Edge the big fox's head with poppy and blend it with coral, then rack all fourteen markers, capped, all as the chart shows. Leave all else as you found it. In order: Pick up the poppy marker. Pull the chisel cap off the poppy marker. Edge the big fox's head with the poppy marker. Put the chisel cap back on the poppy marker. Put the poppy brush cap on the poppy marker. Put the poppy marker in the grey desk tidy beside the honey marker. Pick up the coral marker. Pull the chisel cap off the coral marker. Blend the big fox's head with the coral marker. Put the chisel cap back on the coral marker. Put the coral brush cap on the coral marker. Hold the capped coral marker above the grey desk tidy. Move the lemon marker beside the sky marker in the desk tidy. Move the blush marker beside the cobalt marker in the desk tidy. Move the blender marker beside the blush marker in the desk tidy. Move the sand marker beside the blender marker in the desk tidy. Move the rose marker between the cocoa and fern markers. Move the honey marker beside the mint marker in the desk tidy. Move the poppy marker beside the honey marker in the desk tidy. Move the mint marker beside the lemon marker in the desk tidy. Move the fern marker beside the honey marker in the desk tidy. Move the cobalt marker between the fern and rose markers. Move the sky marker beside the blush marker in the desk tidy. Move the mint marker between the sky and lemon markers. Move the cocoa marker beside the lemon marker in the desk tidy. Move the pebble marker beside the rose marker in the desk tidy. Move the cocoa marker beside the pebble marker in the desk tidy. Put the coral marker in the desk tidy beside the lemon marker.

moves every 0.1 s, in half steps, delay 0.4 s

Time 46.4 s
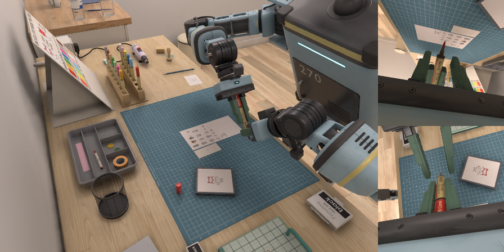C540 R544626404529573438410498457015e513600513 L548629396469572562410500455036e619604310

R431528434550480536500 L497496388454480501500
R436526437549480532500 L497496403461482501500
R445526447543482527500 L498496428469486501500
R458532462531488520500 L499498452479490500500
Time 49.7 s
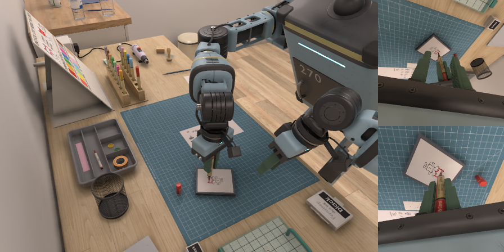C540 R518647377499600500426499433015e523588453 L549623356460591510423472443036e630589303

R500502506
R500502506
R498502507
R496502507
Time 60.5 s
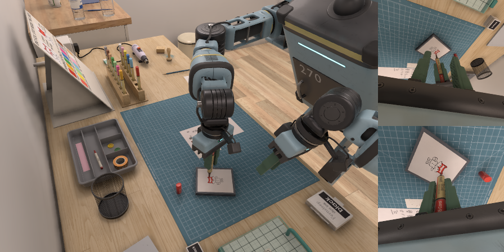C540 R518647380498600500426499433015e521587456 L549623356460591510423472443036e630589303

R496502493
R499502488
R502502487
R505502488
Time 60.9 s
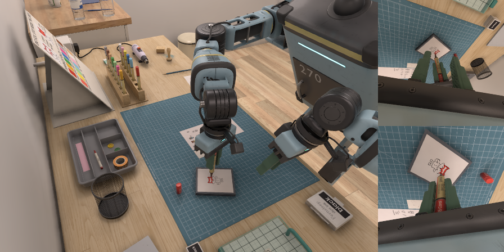C540 R520647380499600500426499433015e521587456 L549623356460591510423472443036e630589303

R506502492
R501502496
R495502497
R493502491
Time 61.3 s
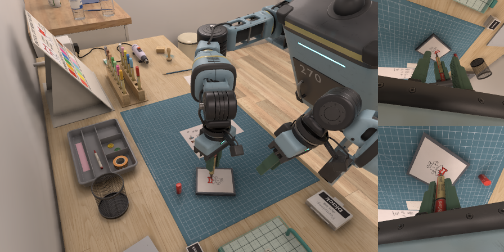C540 R519647378499600500426499433015e522587455 L549623356460591510423472443036e630589303

R494502487
R499502488
R501502489
R499502496
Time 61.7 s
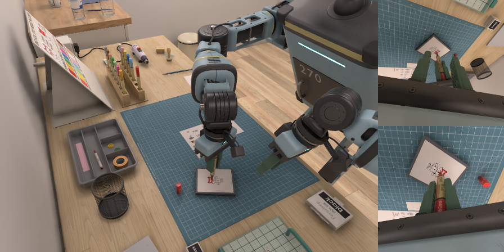C540 R519647377499600500426499433015e522587454 L549623356460591510423472443036e630589303

R494502502
R488502503
R488502501
R491502498
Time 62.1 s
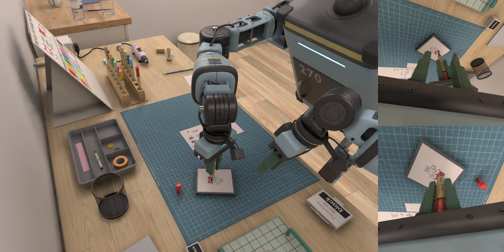C540 R519647375499600500426499433015e524587452 L549623356460591510423472443036e630589303

R497502497
R502502501
R505502505
R505502505
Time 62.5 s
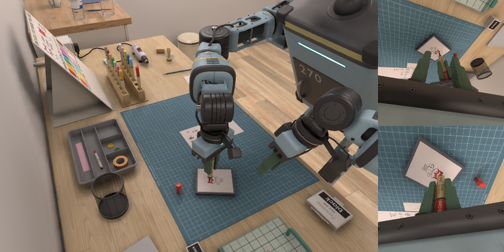C540 R518647376499600500426499433015e523587452 L549623356460591510423472443036e630589303

hold
hold
hold
R502502506
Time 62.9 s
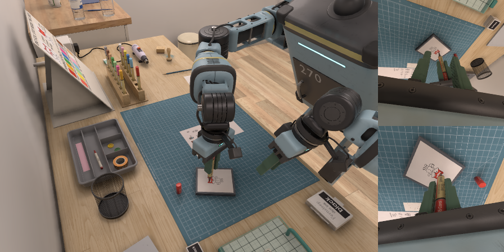C540 R518647376498600500426498433015e523587453 L549623356460591510423472443036e630589303

R502502514
R499502519
R499502517
R496502509
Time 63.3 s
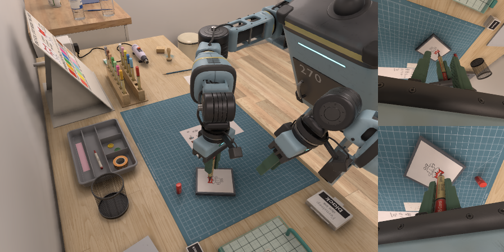C540 R518647376498600500426499433015e523587453 L549623356460591510423472443036e630589303

R495502505
R498502501e501494496
R503502497
R507502496
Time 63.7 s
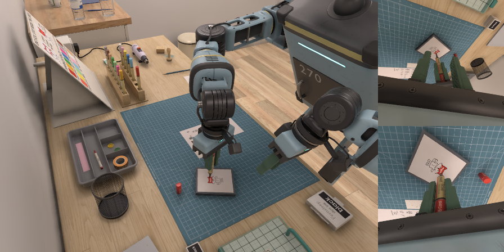C540 R518647379499600499426499433015e521588456 L549623356460591510423472443036e630589303

R510502497
R504502499
hold
R497502497
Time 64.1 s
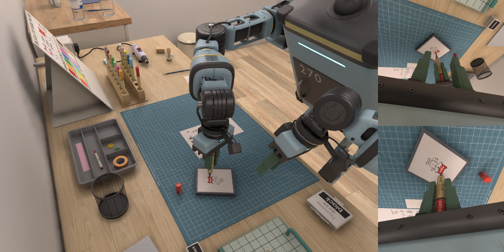C540 R518647379498600500426499433015e521587456 L549623356460591510423472443036e630589303

R496502495
R499502490
R503502489
R505502490
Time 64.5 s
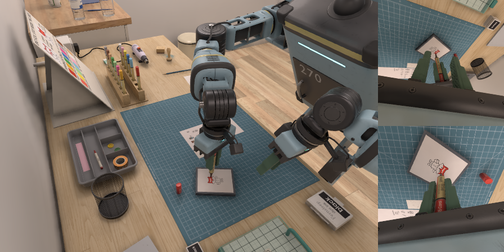C540 R519647379499600500426499433015e521587456 L549623356460591510423472443036e630589303

R504502493
R499502496
R495502497
R494502493
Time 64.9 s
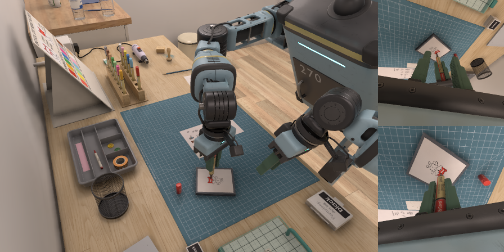C540 R519647378499600500426499433015e522587454 L549623356460591510423472443036e630589303

R497502488
R499502488
R502502491
R499502496
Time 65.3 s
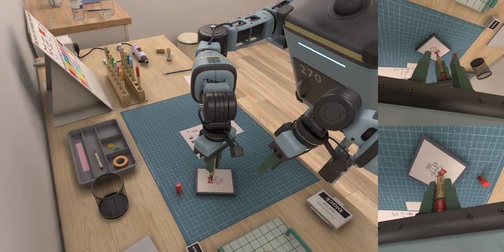C540 R519647377499600500426499433015e522587454 L549623356460591510423472443036e630589303

R494502502
R492502502
R492502500
R496502499
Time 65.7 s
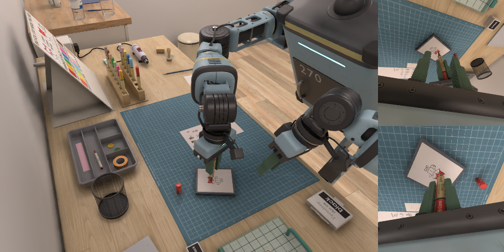C540 R519647375498600500426499433015e524587452 L549623356460591510423472443036e630589303

R502502499
R503502503
R504502507
R501502512
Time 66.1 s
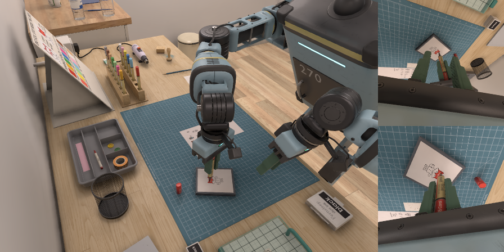C540 R518647376499600500426499433015e523587452 L549623356460591510423472443036e630589303

R502502516
R501502516
R500502515
R500502506
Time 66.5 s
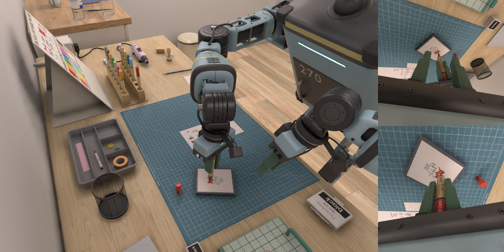C540 R519647377498600500426499433015e523587453 L549623356460591510423472443036e630589303

R499502498
R500502492
R501502487
R503502489
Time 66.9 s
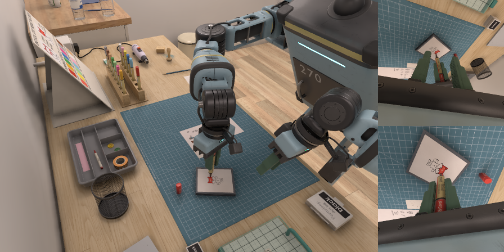C540 R519647380499600499426499433015e521587456 L549623356460591510423472443036e630589303

R505502490
R500502492
R495502489
R494502487
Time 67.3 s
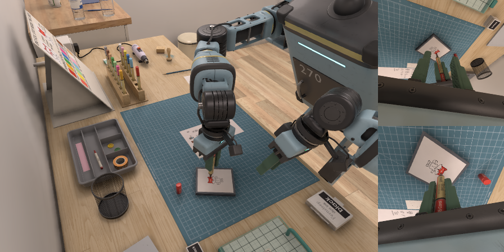C540 R519647378499600500426499433015e522587455 L549623356460591510423472443036e630589303

R497502488
R501502496
R503502503
R503502510
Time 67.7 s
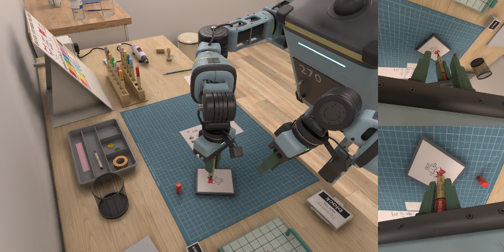C540 R519647376499600500426499433015e523587453 L549623356460591510423472443036e630589303

R504502515e490494515
R501502518
R499502517
R499502504
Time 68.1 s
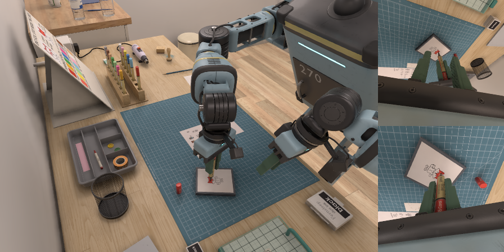C540 R519647376498600500426498433015e523587453 L549623356460591510423472443036e630589303

R500502492
R499502484
R499502484
R501500487
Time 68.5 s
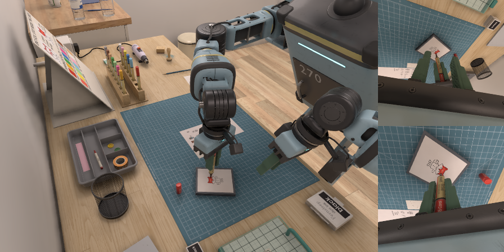C540 R519647379499600499426499433015e521587456 L549623356460591510423472443036e630589303

R500498494
R499492498
R497486505
R496482516
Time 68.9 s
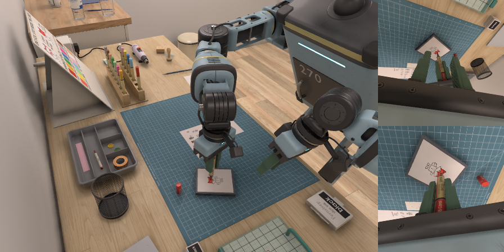C540 R519647377499600500426499433015e523587453 L549623356460591510423472443036e630589303

R495480524
R493482525
R495486520
R499492511
